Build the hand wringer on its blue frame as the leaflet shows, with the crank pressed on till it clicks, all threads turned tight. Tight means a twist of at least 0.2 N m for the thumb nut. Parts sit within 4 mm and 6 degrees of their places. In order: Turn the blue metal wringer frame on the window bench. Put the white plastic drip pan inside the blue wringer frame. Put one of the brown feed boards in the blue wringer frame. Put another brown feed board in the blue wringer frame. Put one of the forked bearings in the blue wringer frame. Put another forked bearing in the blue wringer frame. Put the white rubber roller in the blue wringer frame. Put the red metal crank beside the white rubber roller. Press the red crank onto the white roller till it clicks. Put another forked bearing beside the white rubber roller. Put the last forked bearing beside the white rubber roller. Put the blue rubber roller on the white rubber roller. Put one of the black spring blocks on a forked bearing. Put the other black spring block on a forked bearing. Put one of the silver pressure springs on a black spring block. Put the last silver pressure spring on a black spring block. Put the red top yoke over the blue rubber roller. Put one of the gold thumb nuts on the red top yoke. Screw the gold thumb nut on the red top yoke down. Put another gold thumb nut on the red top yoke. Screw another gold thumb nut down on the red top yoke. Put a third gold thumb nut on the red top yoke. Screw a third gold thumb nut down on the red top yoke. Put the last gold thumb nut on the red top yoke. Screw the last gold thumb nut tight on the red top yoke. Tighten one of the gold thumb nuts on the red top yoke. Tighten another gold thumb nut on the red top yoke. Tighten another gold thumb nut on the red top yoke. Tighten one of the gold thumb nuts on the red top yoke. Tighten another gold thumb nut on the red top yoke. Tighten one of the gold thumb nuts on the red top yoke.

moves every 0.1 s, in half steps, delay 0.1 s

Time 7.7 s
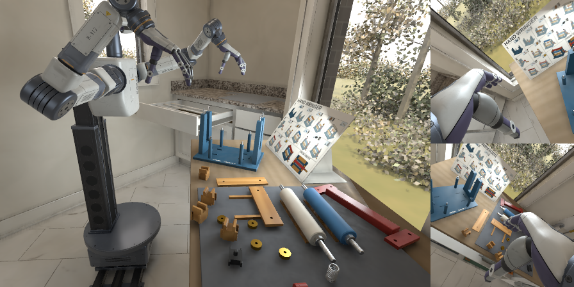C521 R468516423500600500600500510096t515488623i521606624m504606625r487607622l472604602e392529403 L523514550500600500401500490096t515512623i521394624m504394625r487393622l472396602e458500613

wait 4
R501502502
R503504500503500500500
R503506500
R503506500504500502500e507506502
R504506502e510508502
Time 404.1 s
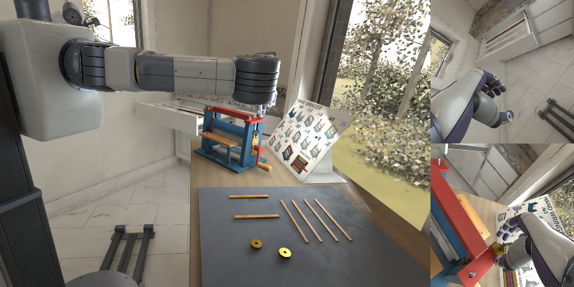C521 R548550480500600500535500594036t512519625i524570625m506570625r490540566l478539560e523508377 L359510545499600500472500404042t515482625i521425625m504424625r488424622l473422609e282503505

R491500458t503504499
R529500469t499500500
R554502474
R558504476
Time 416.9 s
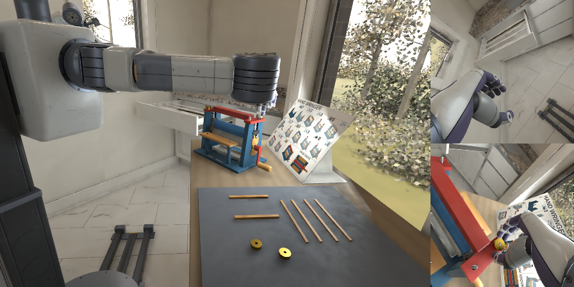C521 R549550477500600500535500594031t515524624i524569625m506569625r490540566l478539560e523508374 L358510546500600500472500404042t515482625i521425625m504424625r488424622l473422609e282503505

R500490500
R500478500
R500462500
R500458500
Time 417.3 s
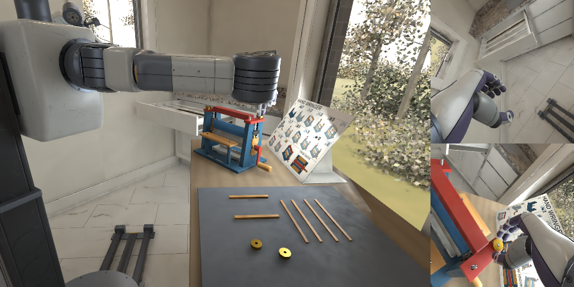C521 R550547477500600500535500594031t515524624i524569625m506569625r490540566l478539560e523508375 L359510546500600500472500404042t515482625i521425625m504424625r488424622l473422609e282503505

R500460500
R500468500
R500480500
hold
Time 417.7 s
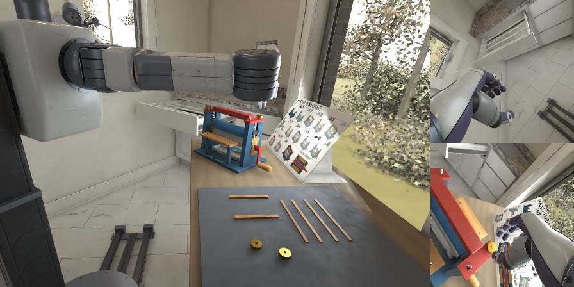C521 R550541477500600500535500594031t515524624i524569625m506569625r490540566l478539560e523507375 L358510546500600500472500404042t515482625i521425625m504424625r488424622l473422609e282503505

hold
hold
R500468490500496500500t500497500i500504500m500504500
R497442474500492500500
R492450440500480500500t500497500
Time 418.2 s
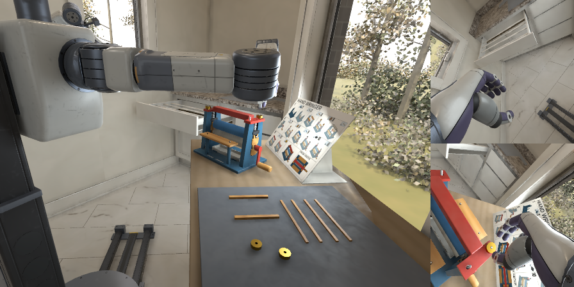C521 R549537476500600500534500594034t515522624i524571625m506572625r490540566l478539560e523506375 L359510546499600500472500404042t515482625i521425625m504424625r488424622l473422609e282503505

R485490409500468500500
R484528389500460500500
R484546386500460500500
R485558388498460501500
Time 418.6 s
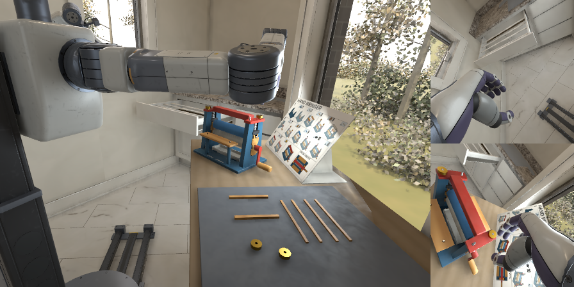C521 R547536459500600500514500599038t515520624i524573625m506573625r490540566l478539560e518507358 L358510546500600500472500404042t515482625i521425625m504424625r488424622l473422609e282503505

R485560391498462501500
R484558392500462500500e455504420 Le498500501
R482558390500460500500e455506426
R482558390501460502500e457506435
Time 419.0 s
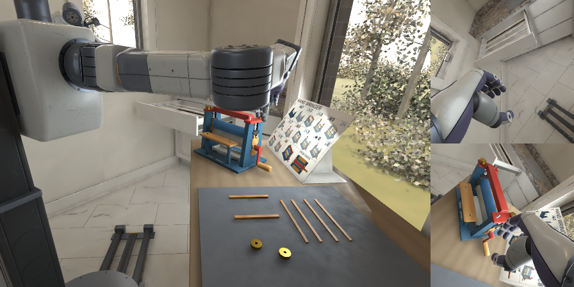C521 R544547439501600500489500599038t515520624i524573625m506573625r490540566l478539560e509507342 L358510546500600500472500404042t515482625i521425625m504424625r488424622l473422609e282503505

R485558391498460501500e459502443
R485558391498460501500e460502448
R485558391500460500500e462502454
R485558391500462500500e463502458
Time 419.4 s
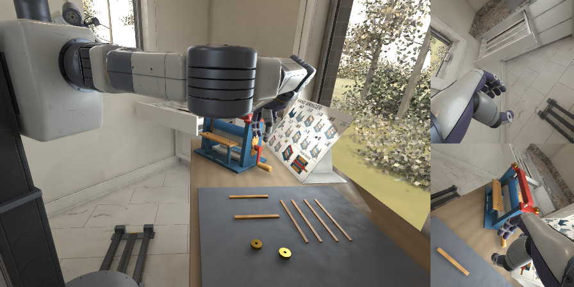C521 R541558418500600500464500593038t515520624i524573625m506573625r490540566l478539560e501508332 L358510546500600500472500404042t515482625i521425625m504424625r488424622l473422609e282503505

R485558391500462500500e467502463
R485558391500460500500e470504470
R484558392500460500500e473504473
R484558389497460500500e474504478 Le501500502
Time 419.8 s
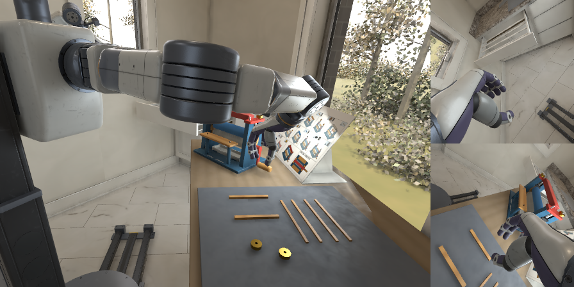C521 R537569397500600500442500581038t515520624i524573625m506573625r490540566l478539560e495508326 L358510546500600500472500404042t515482625i521425625m504424625r488424622l473422609e282504505

R484558392497460500500
R484558392500460500500
R484558392500462500500
R486556395500462500500
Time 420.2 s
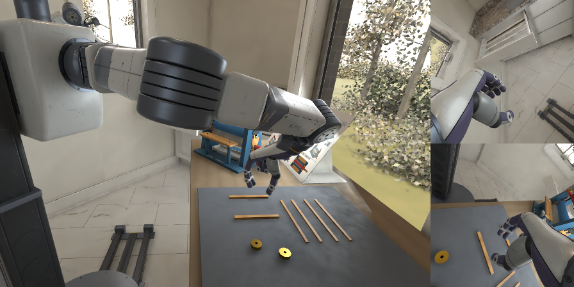C521 R534580376500600500423500564038t515520624i524573625m506573625r490540566l478539560e491509323 L358510546500600500472500404042t515482625i521425625m504424625r488424622l473422609e282504505

R487552402498466501500
R489542424498472501500
R492528447499480498500
R496514473499488498500
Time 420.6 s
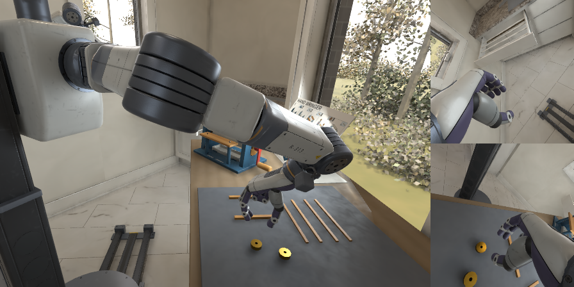C521 R532589359499600500411499546038t515520624i524573625m506573625r490540566l478539560e489508322 L358510546500600500472500404042t515482625i521425625m504424625r488424622l473422609e282504505

hold
hold
hold
R500510500500492500500
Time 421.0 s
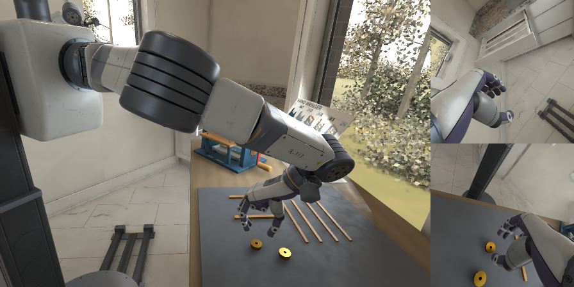C521 R531590357500600500410500543038t515520624i524573625m506573625r490540566l478539560e489508321 L358510546500600500472500404042t515482625i521425625m504424625r488424622l473422609e282504505

R500522500500484500500
R498534501500474500500
R498542501500472500500
R498544501500478500500
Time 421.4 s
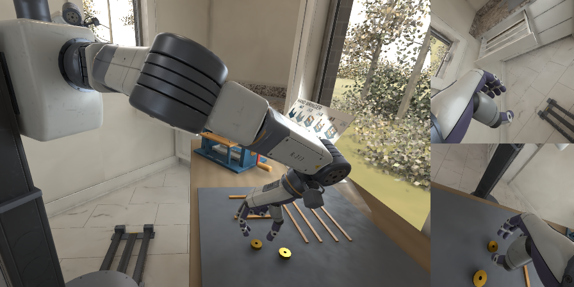C521 R531596357500600500405500530038t515520624i524573625m506573625r490540566l478539560e493509324 L358510546500600500472500404042t515482625i521425625m504424625r488424622l473422609e282504505

R500540500500488500500
R500526500
Re501508502
hold
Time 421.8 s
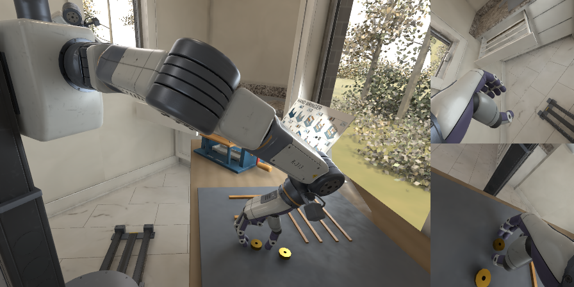C521 R531601357500600500403500525038t515520624i524573625m506573625r490540566l478539560e495510326 L359510546500600500472500404042t515482625i521425625m504424625r488424622l473422609e282504505

hold
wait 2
Rt500506500i500496500m500495500
hold
Ri500496500m500495500
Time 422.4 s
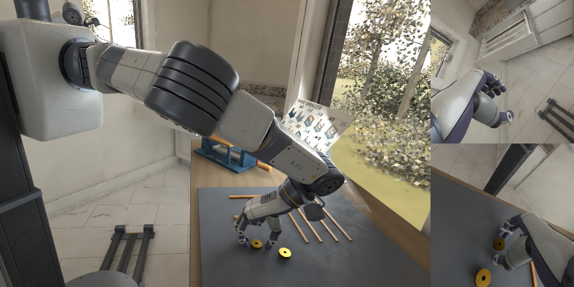C521 R531601357500600500403500525033t515523624i524571625m506571625r490540566l478539560e495511326 L358510546500600500472500404042t515482625i521425625m504424625r488424622l473422609e282504505

Rt500504500i500496500m500495500
Rt500504500i500496500m500495500
Rt500504500i500496500m500495500
Rt500504500i500496500m500495500
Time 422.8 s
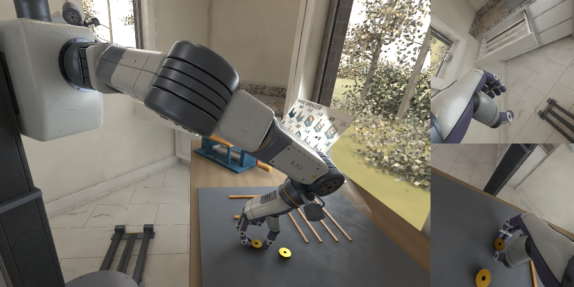C521 R531601357500600500403500525022t515528624i524566625m506565625r490540566l478539560e495511326 L358510546500600500472500404042t515482625i521425625m504424625r488424622l473422609e282504505

Rt500499500i500501500m500499500
Rt500505499i500498500m500498499l501500499
Rt501511497i499496499m500496498r500500497l501500497
R500500500t501515495i499493498m500494497
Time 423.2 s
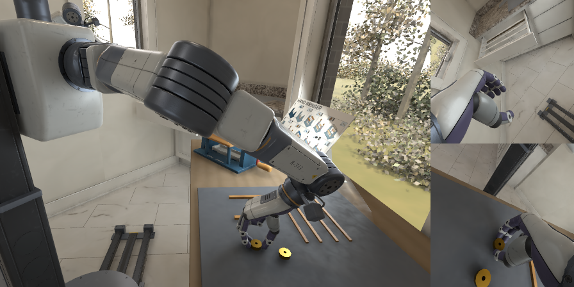C521 R531601357500600500403500525020t515529624i524565626m506563625r490540565l479539559e495511326 L358510546500600500472500404042t515482625i521425625m504424625r488424622l473422609e282504505

R500488500t501514496r500500497l501500497
R500474500i499492498m499493497r500500497l501500498
R499460498l500500498
R499454498r500500497l500500498
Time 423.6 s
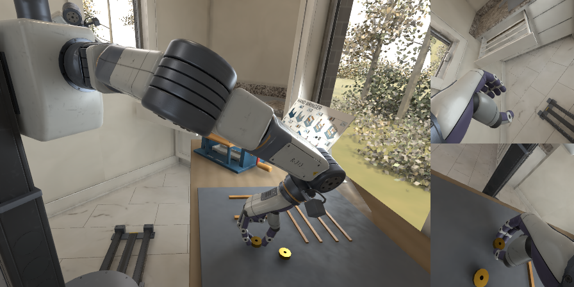C521 R531597357500600500403500525018t515531624i524565625m506562625r490540561l479539555e493510325 L359510546500600500472500404042t515482625i521425625m504424625r488424622l473422609e282504505

R500456500r500500497l500500498
R500462500
R500478500t501514496r500501498l500501498
hold
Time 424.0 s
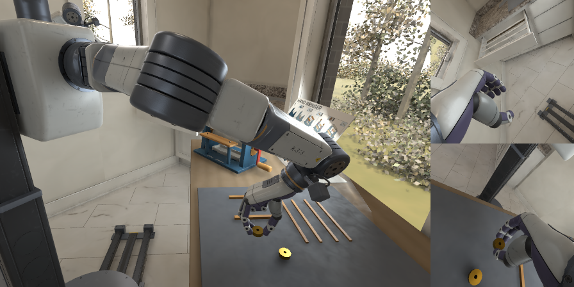C521 R531590357500600500403500525018t515531624i524565625m506562625r491540558l479540553e491508323 L358510546500600500472500404042t515482625i521425625m504424625r488424622l473422609e282504505

hold
Rr499501499l500501499
hold
hold
Rr500502499l500501499
hold
R498500501
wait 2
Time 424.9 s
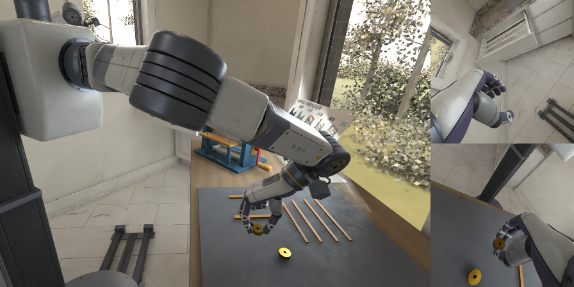C521 R531590357500600500403500525018t515531624i524565625m506562625r490543556l478542551e491508323 L358510546500600500472500404042t515482625i521425625m504424625r488424622l473422609e282504505

R500500500
hold
R499496511500504500500
R496488529500514500500
R493478555500524500500
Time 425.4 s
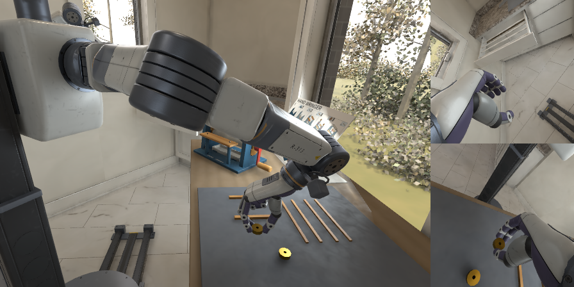C521 R531589359500600500404500528018t515531624i524565625m506562625r490543556l478542551e491508323 L359510546500600500472500404042t515482625i521425625m504424625r488424622l473422609e282504505

R490470576500534500500
R487466588500540500500
R485464592501542502500
R485464592501544502500e493508495
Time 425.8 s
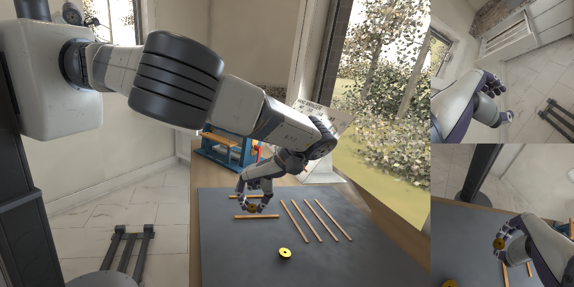C521 R528583374500600499414500550018t515531624i524565625m506562625r490543556l478542551e490508322 L358510546499600500472500404042t515482625i521425625m504424625r488424622l473422609e282504505

R485464595501544502500
R485462595500544500500
R485462595500542500500
R485464592500542500500t501513496m501494498
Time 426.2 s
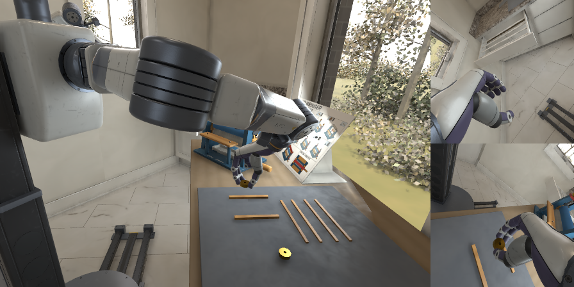C521 R526577392500600499431500573018t515531624i524565625m506562625r490543556l478542551e491508323 L358510546499600500472500404042t515482625i521425625m504424625r488424622l473422609e282504505

R485464592501542502500
R487464594501544502500
R487464594501544502500
R487464594500544500500
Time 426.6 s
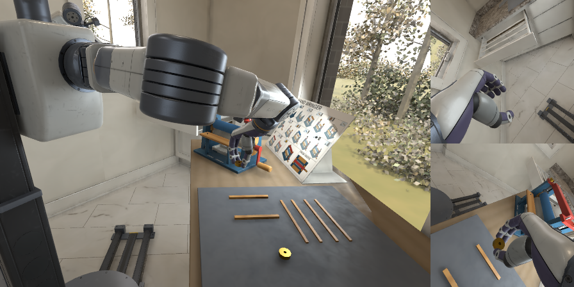C521 R523570410499600499454500589018t515531624i524565625m507562625r490543556l478542551e493507325 L358510546499600500472500404042t515482625i521425625m504424625r488424622l473422609e282504505

R485464592500542500500
R485464592501542502500e529498526
R485462592501544502500e533502530
R487462594503544500500
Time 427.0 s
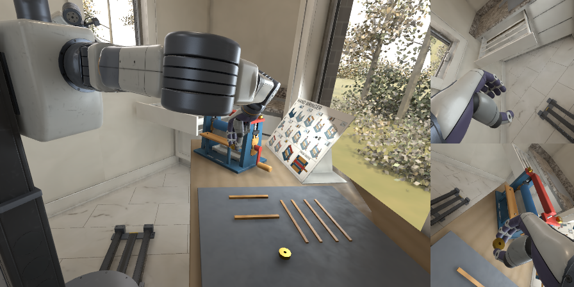C521 R520563428498600500480500598018t515531624i524565625m507562625r490543556l478542551e499506330 L358510546499600500472500404042t515482625i521425625m504424625r488424622l473422609e282504505

R487462594502544499500
R487466594501542502500
R485464595501544502500
R485464595501544502500
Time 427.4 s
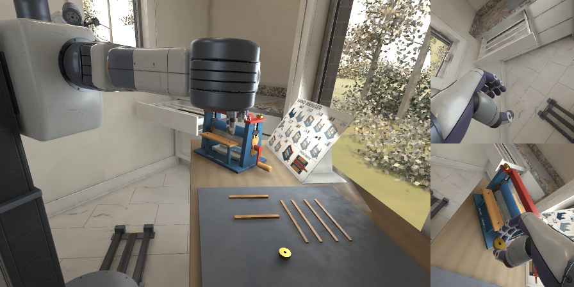C521 R518556446498600501508500600018t515531624i524565625m507562625r490543556l478542551e508506340 L358510546499600500472500404042t515482625i521425625m504424625r488424622l473422609e282504505

R485462595500544500500
R485464592500544500500
R487464594500544500500
R487464594501544502500
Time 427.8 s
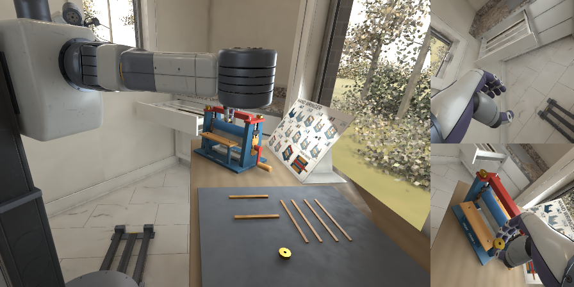C521 R515549463499600501535500594018t515531624i524565625m507562625r490543556l478542551e518507358 L358510546499600500472500404042t515482625i521425625m504424625r488424622l473422609e282504505

R485462595501544502500
R485464595500544500500
R485464595500544500500e520490634 Le500502500
R487464594500544500500
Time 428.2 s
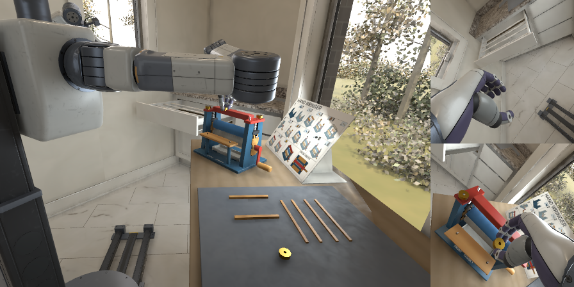C521 R513542481498600502560500580018t515531624i524565625m507562625r490543556l478542551e524507382 L359510546499600500472500404042t515482625i521425625m504424625r488424622l473422609e282504505

R487462594502542499500
R485464592500542500500
R484464594500542500500
R485466592500542500500
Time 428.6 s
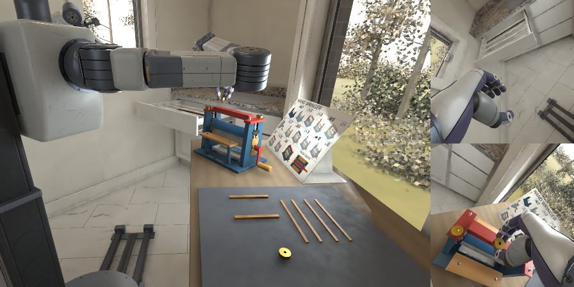C521 R510535499499600502580500560018t515531624i524565625m507562625r490543556l478542551e522504407 L358510546499600500472500404042t515482625i521425625m504424625r488424622l473422609e282504505

R485464592502542499500
R485472592502544499500
R485484592502542499500e443474617
R487518575499534498500
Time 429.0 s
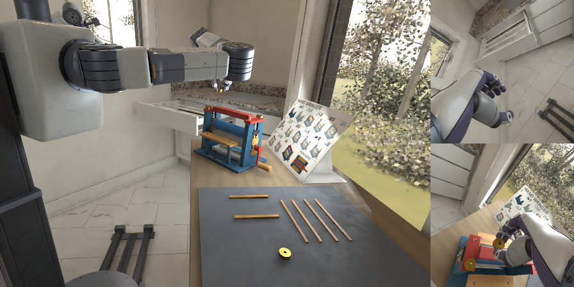C521 R507530517500600503594499535018t515531624i524565625m507562625r490543556l478542551e514500430 L358510546499600500472500404042t515482625i521425625m504424625r488424622l473422609e282504505

R494558543499520498500
R500582516t502513496i499492497m499494498
R503576500
R502550499
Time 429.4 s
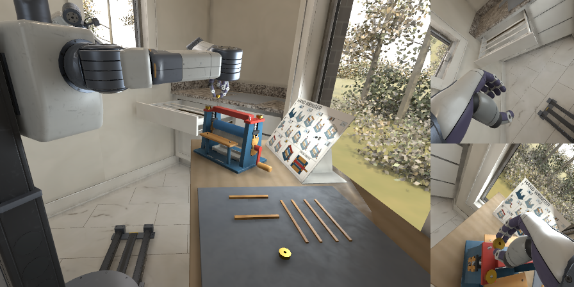C521 R507542522501600502596499527018t515530624i524564625m506562625r490543556l478542551e510505437 L359510546499600500472500404042t515482625i521425625m504424625r488424622l473422609e282504505

R499522498
hold
hold
hold
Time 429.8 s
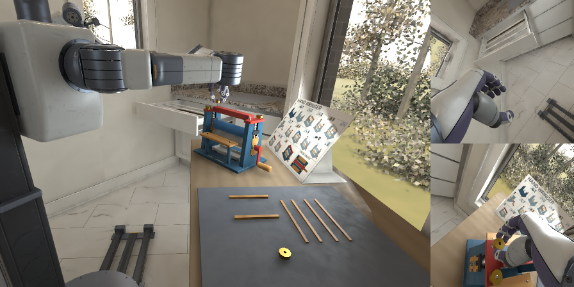C521 R506545522501600502596499527018t515530624i524564625m506562625r490543556l478542551e511506436 L358510546500600500472500404042t515482625i521425625m504424625r488424622l473422609e282504505

hold
hold
R501502502496500498500
R501504502493502498500
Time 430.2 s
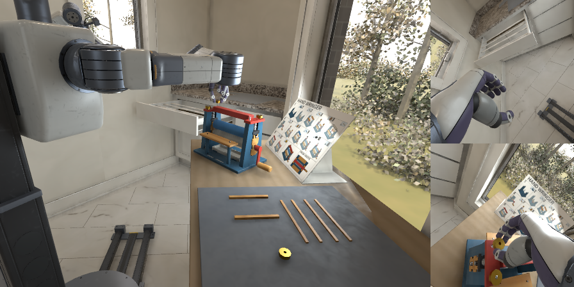C521 R507545522501600502596499527018t515530624i524564625m506562625r490543556l478542551e510506436 L359510546500600500472500404042t515482625i521425625m504424625r488424622l473422609e282504505

R500508503493502498500
R501512502
R500516500499500498500
R502516499
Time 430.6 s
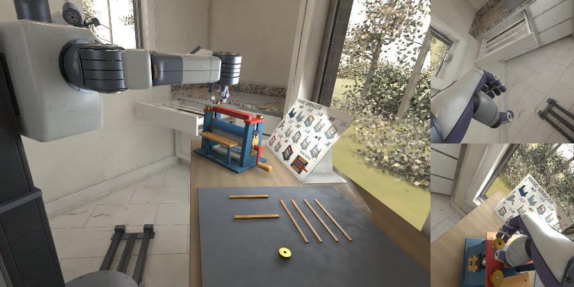C521 R507547523502600499597498526018t515530624i524564625m506562625r490543556l478542551e509507438 L358510546500600500472500404042t515482625i521425625m504424625r488424622l473422609e282504505

R500514500
R500514500
hold
hold
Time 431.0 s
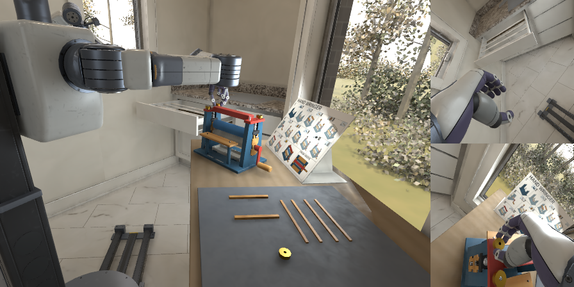C521 R507550522502600499597498526018t515530624i524564625m506562625r490543556l478542551e510508438 L358510546500600500472500404042t515482625i521425625m504424625r488424622l473422609e282504505

hold
Rt501510498i499494499m500496499
Rt500503499i500498499m500499499
Rt500499500i500501500m500501500
Rt500497500i500503500m500503500
Rt500496500i500505500m500505500
Ri500504500m500504500
Ri500501500m500504500r500499502l500499501
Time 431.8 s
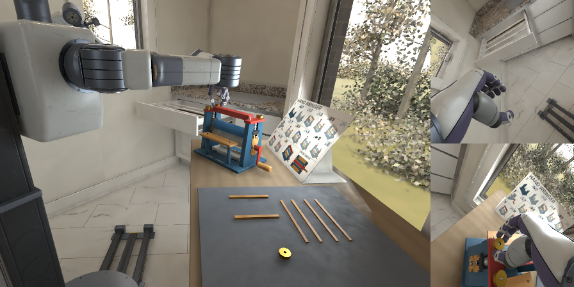C521 R507550522502600499597498526026t515526624i524569625m506566625r490543556l478542551e510508438 L358510546500600500472500404042t515482625i521425625m504424625r488424622l473422609e282504505

Rt500498500m500503500r500497503l501497503
R497500503r500498506l500499504
R481500518501498502500i500501500r500499504l500499503
R466500528503496503500l501499506e482496525
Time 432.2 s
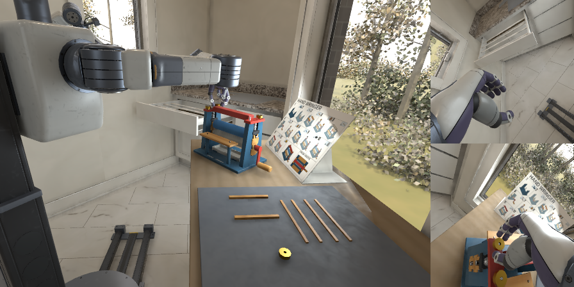C521 R507550523502600499597498526030t515524624i524569625m506570625r490540560l478540554e509508439 L358510546500600500472500404042t515482625i521425625m504424625r488424622l473422609e282504505

R476500509503496503500r500500502e495494507
R498500478r500500502
R511500450m500494498r500500502
R514500445m500492498r500500502
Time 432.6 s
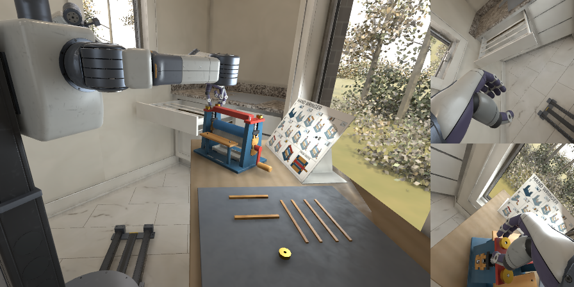C521 R504550523501600500596499528034t515524624i524570625m507575626r490541563l479539559e510507437 L358510546500600500472500404042t515482625i521425625m504424625r488424622l473422609e282504505

R531500472m500492498r500500502
R546500506i498493499m500498500
R534498532i499495500m500501501
R508500538i500499500m500502501
